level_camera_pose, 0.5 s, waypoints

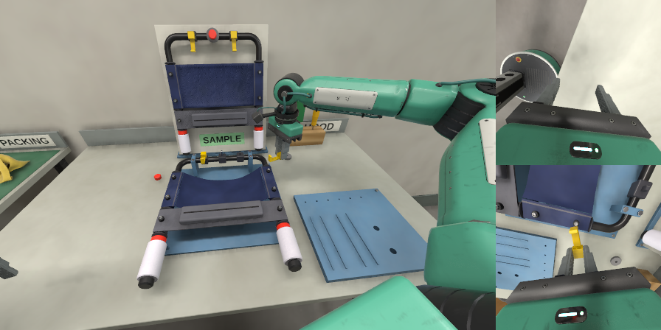R 112 360 520, 0 100 -1, -48 1 88, 19. L -480 416 128, 0 100 0, -36 0 93, 72. Base. Head -22 38. Camera 1309, 0 62 79, 100 0 0
R528590380500600499452501588019 L380604282500600500464500593072 B500500500 E500500

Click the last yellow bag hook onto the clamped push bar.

R509586391500600500411500546000
